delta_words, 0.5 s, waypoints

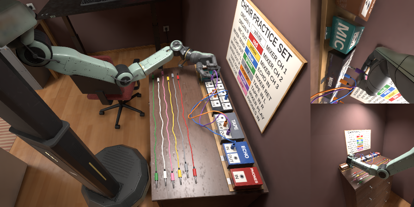R 220 680 731, 25 23 -94, 97 0 25, 0, tips 23 43 128, 24 68 131, 8 54 76, -13 52 67. Base. Camera 797, -9 76 65, 99 12 0

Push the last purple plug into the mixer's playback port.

R right 1 down 13 tipaway 0t501510495i501491495m500500500r500498501 B500500500
